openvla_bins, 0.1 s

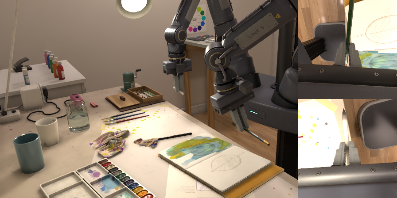R 125 -44 1272, 8 95 31, 95 -17 25, 7. L 273 78 884, 40 86 31, -88 45 -13, 7. Base. Camera 482, -8 -94 -33

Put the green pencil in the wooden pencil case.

128 128 128 128 128 128 1 128 128 128 128 128 128 1 121 109 129
